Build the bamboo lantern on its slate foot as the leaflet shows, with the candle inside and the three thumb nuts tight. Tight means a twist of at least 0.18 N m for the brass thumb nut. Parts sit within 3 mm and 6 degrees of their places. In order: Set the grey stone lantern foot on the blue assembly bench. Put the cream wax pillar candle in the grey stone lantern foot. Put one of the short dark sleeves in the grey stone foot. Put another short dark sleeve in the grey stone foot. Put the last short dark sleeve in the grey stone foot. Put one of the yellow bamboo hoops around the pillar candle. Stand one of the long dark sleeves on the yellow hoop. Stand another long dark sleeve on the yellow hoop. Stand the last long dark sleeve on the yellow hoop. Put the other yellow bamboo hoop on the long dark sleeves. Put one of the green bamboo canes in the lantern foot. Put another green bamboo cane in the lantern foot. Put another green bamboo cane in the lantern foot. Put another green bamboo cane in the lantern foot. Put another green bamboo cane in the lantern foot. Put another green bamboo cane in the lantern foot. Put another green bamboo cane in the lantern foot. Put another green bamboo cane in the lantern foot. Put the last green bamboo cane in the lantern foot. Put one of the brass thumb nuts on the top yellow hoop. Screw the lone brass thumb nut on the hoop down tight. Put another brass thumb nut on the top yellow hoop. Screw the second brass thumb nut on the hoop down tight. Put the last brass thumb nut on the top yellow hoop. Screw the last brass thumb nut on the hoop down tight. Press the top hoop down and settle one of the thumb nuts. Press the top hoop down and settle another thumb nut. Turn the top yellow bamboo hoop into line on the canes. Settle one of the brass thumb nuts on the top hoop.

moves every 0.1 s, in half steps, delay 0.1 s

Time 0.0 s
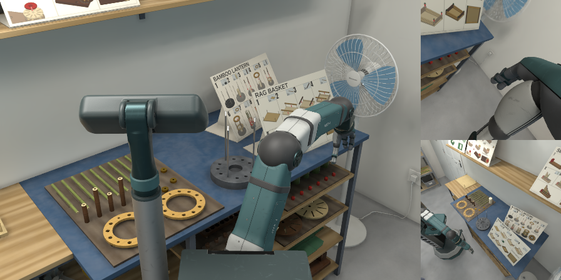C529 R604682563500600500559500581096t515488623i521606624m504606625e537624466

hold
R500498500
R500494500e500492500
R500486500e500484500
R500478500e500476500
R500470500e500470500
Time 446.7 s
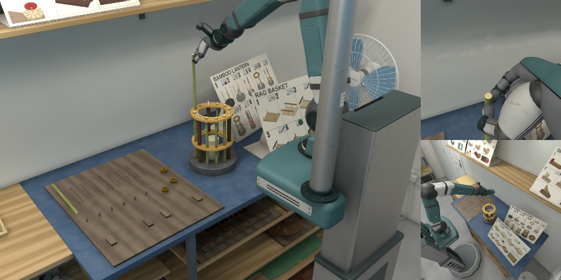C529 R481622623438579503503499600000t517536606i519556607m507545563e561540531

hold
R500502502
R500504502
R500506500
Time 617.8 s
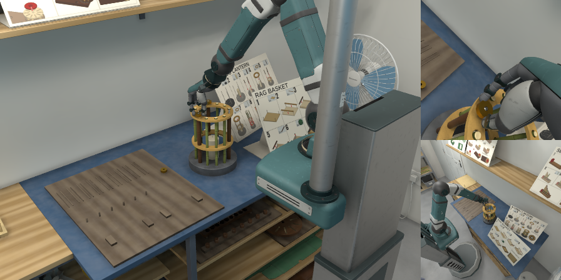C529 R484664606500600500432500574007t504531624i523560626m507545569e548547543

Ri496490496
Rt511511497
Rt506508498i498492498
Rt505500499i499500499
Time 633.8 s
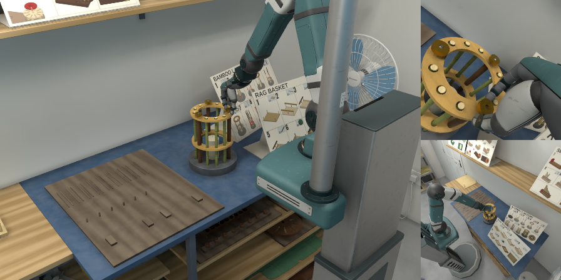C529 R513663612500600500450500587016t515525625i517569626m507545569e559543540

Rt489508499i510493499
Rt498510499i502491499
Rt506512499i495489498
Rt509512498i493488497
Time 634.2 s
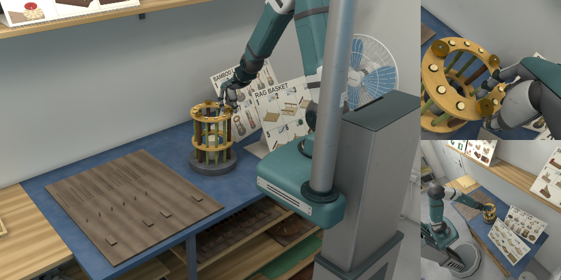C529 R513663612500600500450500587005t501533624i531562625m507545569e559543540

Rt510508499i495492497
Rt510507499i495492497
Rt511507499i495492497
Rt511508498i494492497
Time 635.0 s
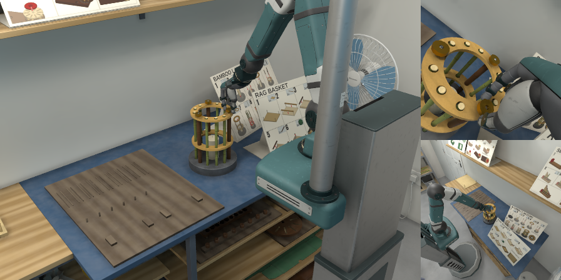C529 R513663612500600500450500587009t510530625i520564626m507545569e559543540

Ri499488497
Rt503499500i499501500
Rt502496500i499504500
Rt501495500i499504500
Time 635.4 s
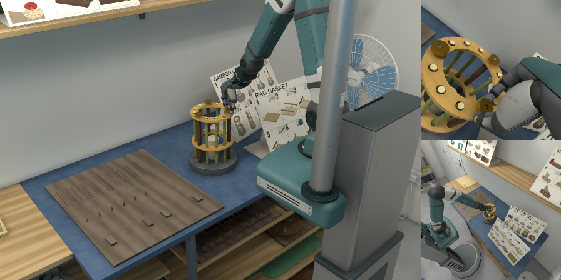C529 R513664612500600500450500587011t517529625i515565626m507545569e559543540

Rt495497500i503503500
Rt488500500i510499500
Rt484505500i515495500
Rt486507500i513493500
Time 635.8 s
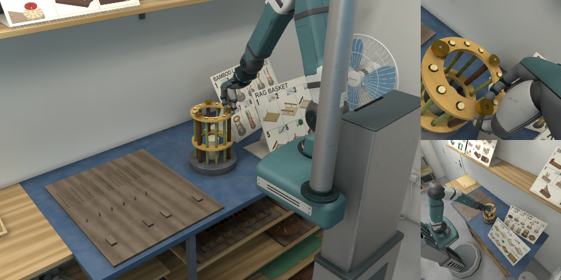C529 R513663612500600500450500587017t513525625i519569626m507545569e559543540

Rt494509499i505492499
Rt503511499i498490498
Rt509513499i494488497
Rt511508500
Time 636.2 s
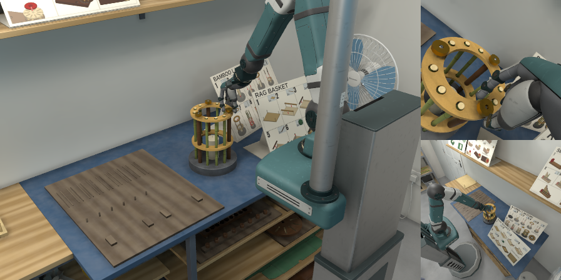C529 R513663612500600500450500587003t501534624i530560625m507545569e559543540

R500500500t510508499i495492498
Rt510508498i495493497
Rt510508498i493492497
Rt511508497i493492496
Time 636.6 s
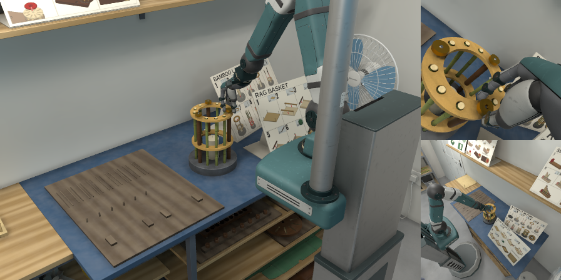C529 R513663612500600500450500587004t505533625i528560626m507545569e559543540

Rt511509497i493491497
Rt511511496i494490496
Rt511512496i495489496
hold
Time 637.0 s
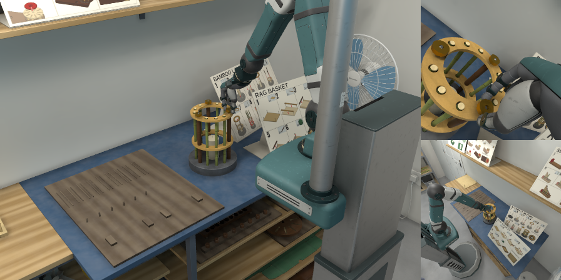C529 R513663612500600500450500587009t512530625i520564626m507545569e559543540

Rt504500500i498500500
Rt502497500i499503500
Rt501495500i499504500
Rt498496500i501503500
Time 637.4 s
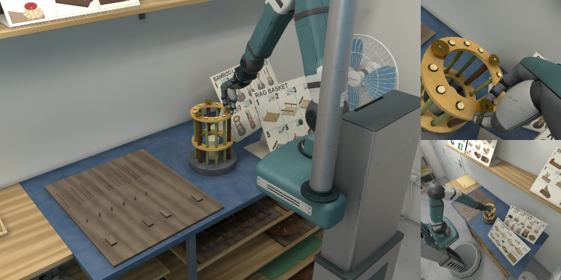C529 R513663612500600500450500587012t517528625i515566626m507545569e559543540

Rt491499500i508501500
Rt485503500i514497500
Rt484507500i514494500
Rt491508499i509492499
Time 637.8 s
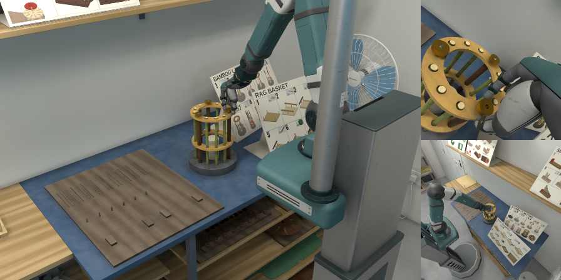C529 R513663612500600500450500587016t510526625i523568626m507545569e559543540

Rt500510499i500491498
Rt507512498i495488497
Rt509512499i493488497
Rt510508499i495492498
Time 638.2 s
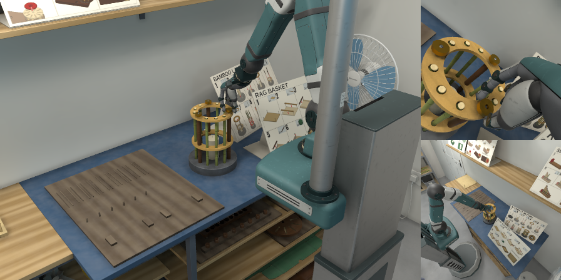C529 R513663612500600500450500587002t502534624i529559625m507545569e559543540

Ri495492497
Rt510508498i494493497
Rt511508498i494492497
Rt511509497i493492497
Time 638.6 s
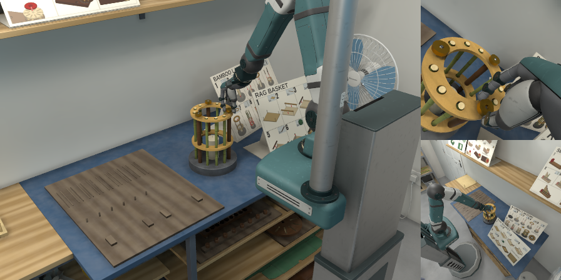C529 R513663612500600500450500587005t505533625i527560626m507545569e559543540

Rt512510496i494491496
Rt511512496i494490496
Rt509512496
Rt507513496i498488497
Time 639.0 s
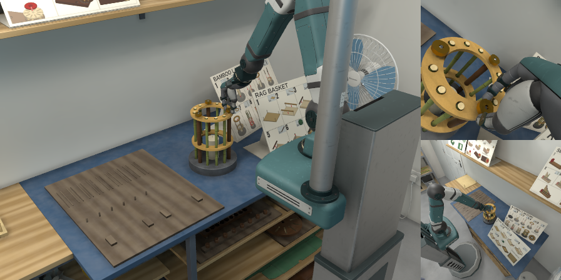C529 R513663612500600500450500587010t513530625i518564626m507545569e559543540

Rt502498500i498502500
Rt502495500i499504500
Rt500495500i500504500
Rt494497500i505502500
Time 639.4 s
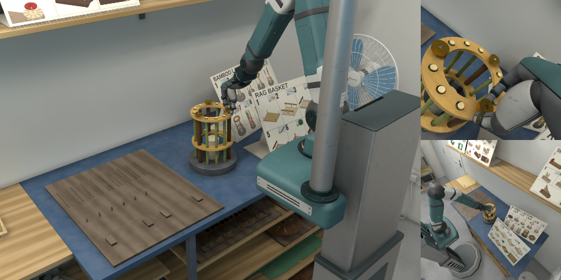C529 R513663612500600500450500587013t518528625i515567626m507545569e559543540

Rt487501500i512499500
Rt483506500i515495500
Rt487508500i511493500
Rt496509499i504491499
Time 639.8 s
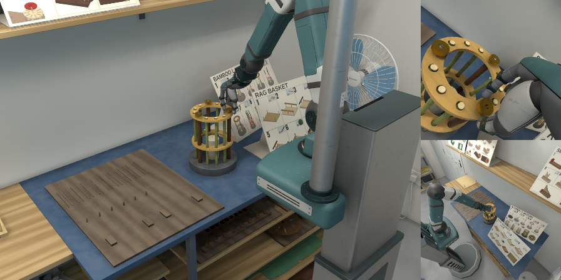C529 R513663612500600500450500587014t506527625i526567626m507545569e559543540

Rt505511499i497489498
Rt509512499i494488497
Rt510508500i494492498
Rt510507499
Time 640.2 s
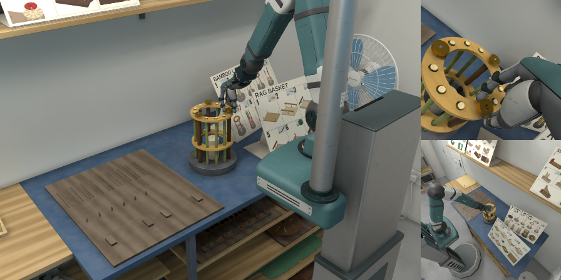C529 R513663612500600500450500587002t502535624i529559625m507545569e559543540

Rt511507498i495492497
Rt511508497i494492496
Rt511509497i493492496
Rt511510497i493491496
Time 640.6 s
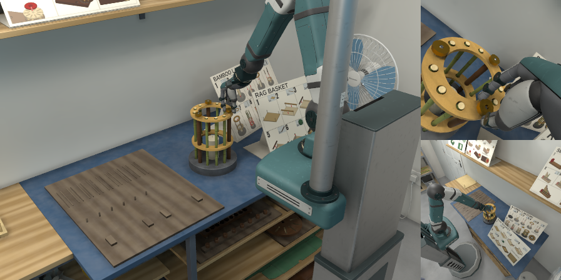C529 R513663612500600500450500587006t506532625i526561626m507545569e559543540

Rt511511497i494490497
Rt510512496
Ri498488497
Rt503499500i498500500
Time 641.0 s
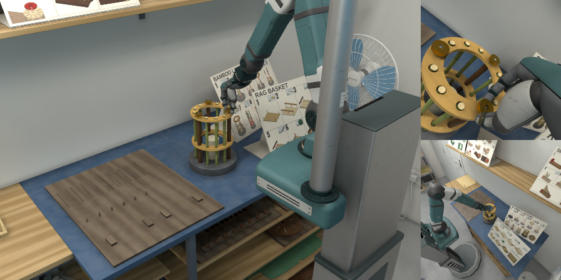C529 R513663612500600500450500587010t514530625i517565626m507545569e559543540

Rt502496500i499503500
Rt501495500i499504500
Rt497497499i503503499
Rt490500500i509500500
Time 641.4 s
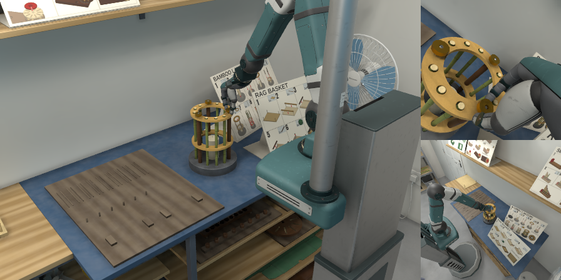C529 R513663612500600500450500587014t518527625i515568626m507545569e559543540

Rt484504500i514496500
Rt485507500i514493500
Rt492508500i507492499
Rt502510499i499490498
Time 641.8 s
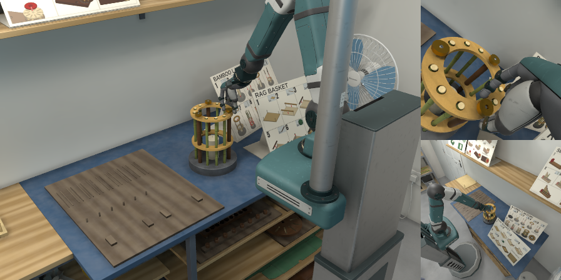C529 R513663612500600500450500587011t503529625i528565626m507545569e559543540

Rt508512499i494488497
Rt511509500i494491498
hold
Rt511507498i495492497
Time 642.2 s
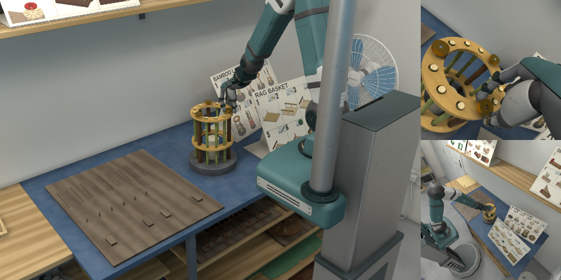C529 R513663612500600500450500587002t502535625i528559625m507545569e559543540

Ri494492497
Rt511508497i493492496
Rt511509497i493492496
Rt512511496i494491496
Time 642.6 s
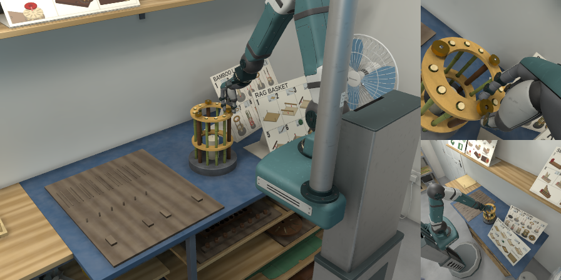C529 R513663612500600500450500587007t507532625i524562626m507545569e559543540

Rt510512496i495489496
Rt509512496i497488497
Rt504500500i497500500
Rt503498500i499502500
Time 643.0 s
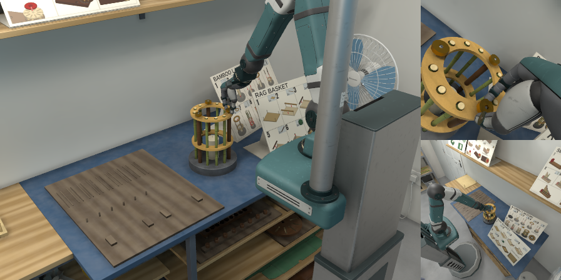C529 R513664612500600500450500587010t516530625i516565626m507545569e559543540

Rt502495500i500504500
Rt499496500
Rt492498500i506501500
Rt486502500i513498500
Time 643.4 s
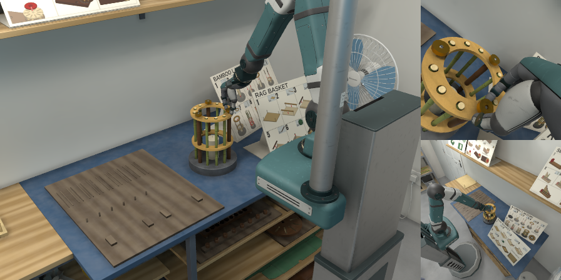C529 R513663612500600500450500587016t518526625i515568626m507545569e559543540

Rt484506500i515494500
Rt489508500i510493500
Rt498510500i502491499
Rt506512499i496489498
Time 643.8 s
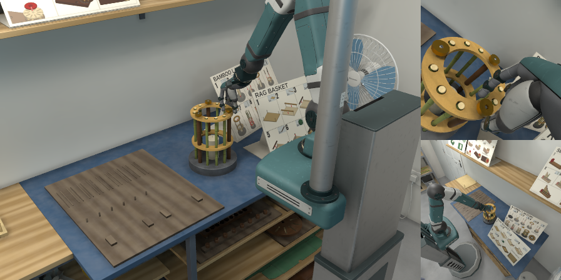C529 R513663612500600500450500587010t501530625i530564626m507545569e559543540

Rt509512498i493488496
Rt510508499i495492497
Rt510507499i495492497
Rt511507498i495492497
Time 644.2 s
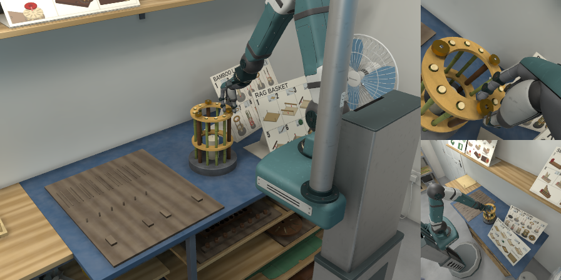C529 R513664612500600500450500587002t503535625i528559626m507545569e559543540

Rt512508498i494492497
Rt512509497i493492497
Rt512510496i494491496
Rt511511496i494490496
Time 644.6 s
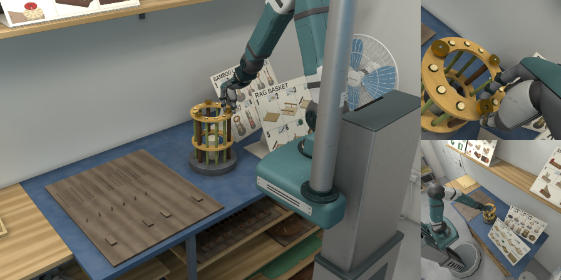C529 R513663612500600500450500587007t508531625i523562626m507545569e559543540

Rt510512496
Ri498488497
Rt503499500i498501500
Rt502496500i499504500
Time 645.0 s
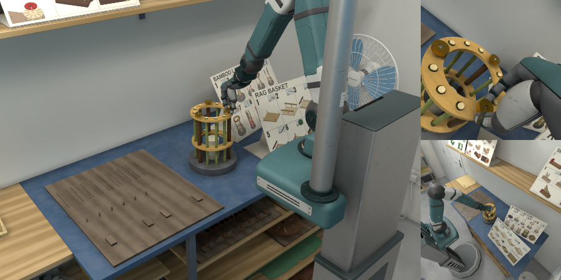C529 R513664612500600500450500587010t516530625i516565626m507545569e559543540

R500500500t501495500i499504500
Rt496497500i504503500
Rt488500500i510499500
Rt484505500i515495500
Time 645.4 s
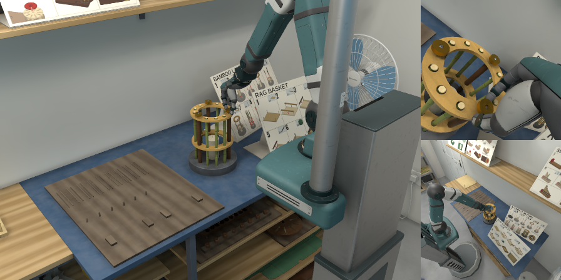C529 R513664612500600500450500587016t517526625i516569626m507545569e559543540

Rt485507500i513493500
Rt494509499i505492499
Rt503511499i497490498
Rt509513499i493488497
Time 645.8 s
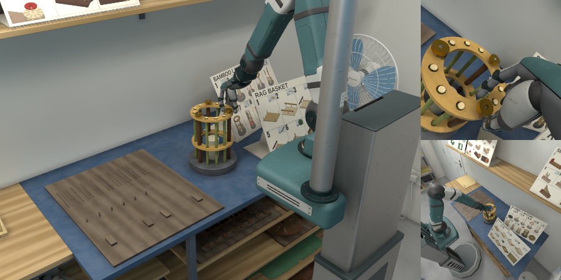C529 R513664612500600500450500587007t500531625i531562626m507545569e559543540

Rt511508500
Rt510507499i495492497
Rt511507498
Rt511508498i495492497
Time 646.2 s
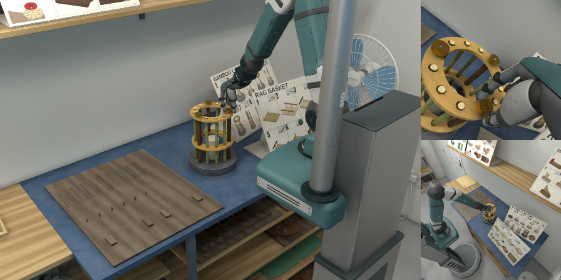C529 R513663612500600500450500587003t504534625i527560626m507545569e559543540

Rt511509497i494492496
Rt512509497i493491496
Rt511510496i493490496
Rt511511497i495489497
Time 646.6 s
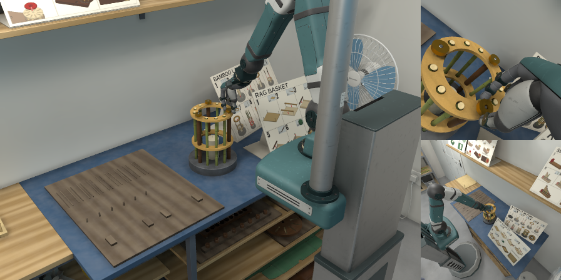C529 R513664612500600500450500587008t509531625i522563626m507545569e559544540

Rt509513496
Rt504500500i498500500
Rt503497500i499503500
Rt502495500i499504500
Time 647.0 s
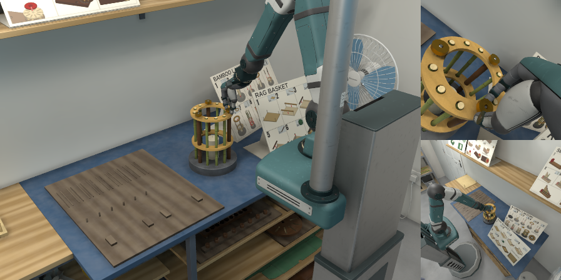C529 R513664612500600500450500587010t517529625i515565626m507545569e559544540

Rt498497500i501503500
Rt491499500i508501500
Rt485503500i514497500
Rt484507500i515494500
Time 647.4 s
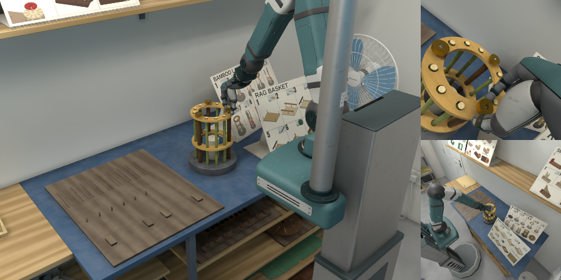C529 R513664612500600500450500587016t515525625i517569626m507545569e559543540

Rt490508499i508492499
Rt500510499i500491498
Rt507512498i494488497
Rt510512498i494488497
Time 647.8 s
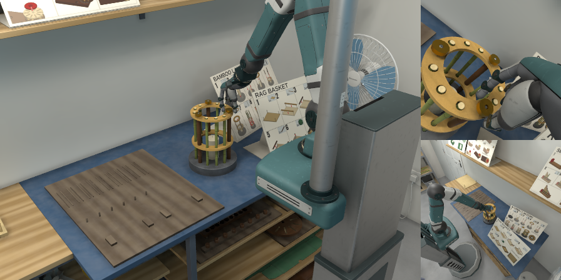C529 R513664612500600500450500587004t501533624i530561625m507545569e559543540

Rt510507500i495492498
R500500500t511507499
Rt511507499i494493497
Rt512508498i494492497
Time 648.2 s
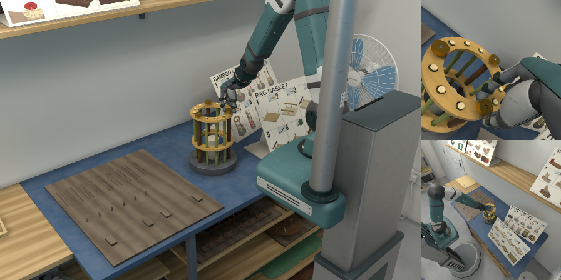C529 R513664612500600500450500587003t504534625i528560626m507545569e559543540

Rt512509497i493492496
Rt512510496i493491496
Rt511511496i494490496
Rt510512497
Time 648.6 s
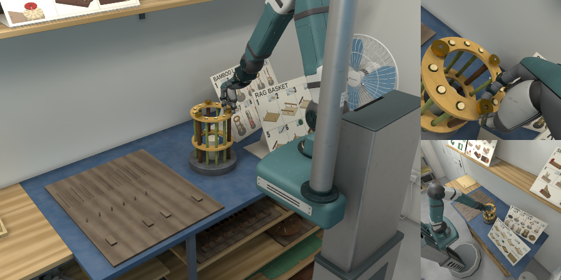C529 R513664612500600500450500587009t510531625i520564626m507545569e559543540

Ri499488497
Rt503498500i498502500
Rt502495499i499504500
Rt500495500i500504500
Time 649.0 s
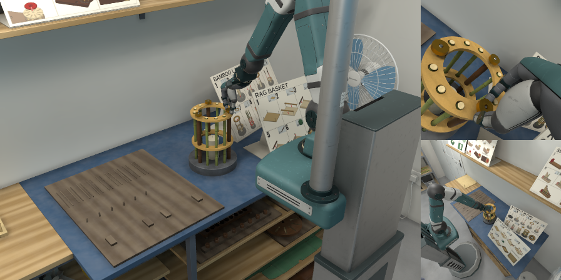C529 R513664612500600500450500587010t517530625i515565626m507545569e559543540

Rt494497500i505502500
Rt487501500i512499500
Rt484506500i515495500
Rt488508500i512493500
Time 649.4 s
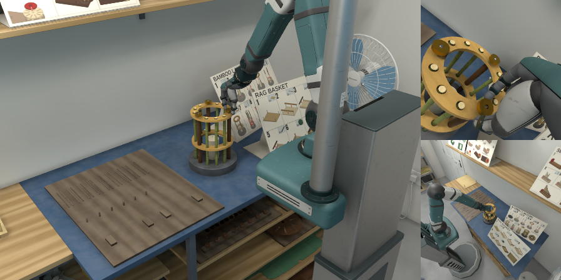C529 R513664612500600500450500587016t512525625i520569626m507545569e559543540

Rt496509499i504491499
Rt505511499i497489498
Rt509512499i493488497
Rt510508500i494492498
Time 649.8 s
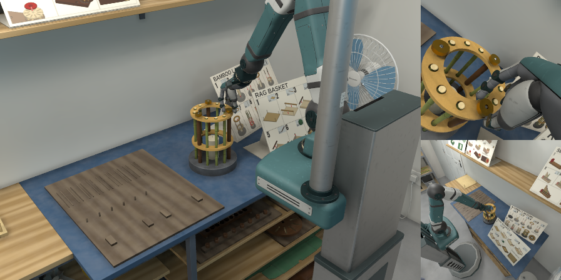C529 R513664612500600500450500587003t502534624i530559625m507545569e559543540

Rt510507499
Rt511507498i495492497
Ri494492496
Rt511509497i493492496
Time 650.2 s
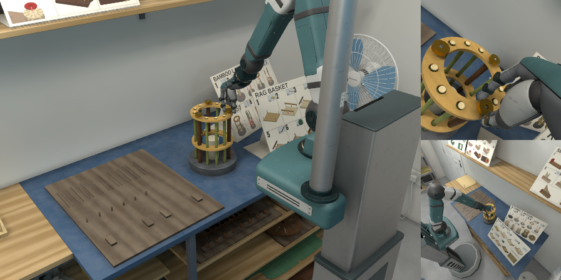C529 R513664612500600500450500587005t505533625i527560626m507545569e559543540

Rt511510497i493491496
Rt511511497i494490497
Rt510512496i496489497
Ri498488497
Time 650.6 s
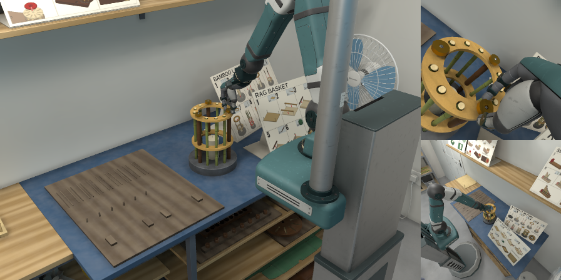C529 R513664612500600500450500587009t512530625i519564626m507545569e559544540

Rt504499500i498500500
Rt502496500i499503500
Rt501495500i499504500
Rt496497499i502503499
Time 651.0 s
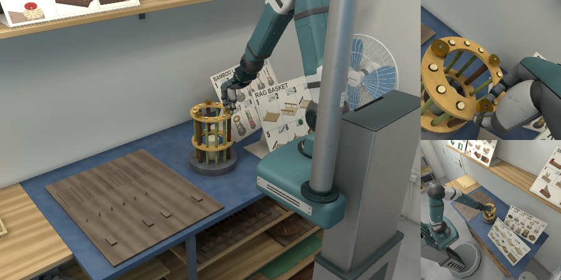C529 R513664612500600500450500587012t518528625i515566626m507545569e559543540

Rt489500500i509500500
Rt484504500i514496500
Rt485507500i514493500
Rt493508499i507492499
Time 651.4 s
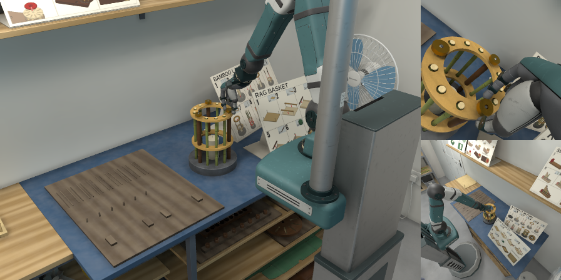C529 R513664612500600500450500587015t508526625i523568626m507545569e559543540

Rt502510499i499490498
Rt508512499i494488497
Rt510509500i494491498
Rt510507500
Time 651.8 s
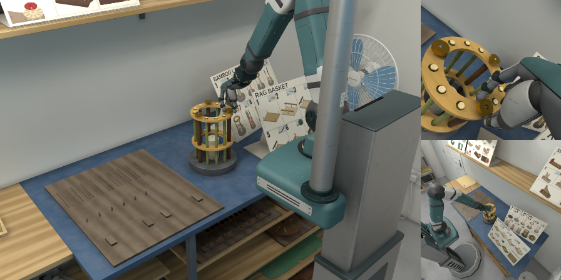C529 R513664612500600500450500587002t502535624i529559625m507545569e559543540

Rt511507499i495492497
Rt511508498i495492497
Rt511509497i494492496
Rt511509497i493491496
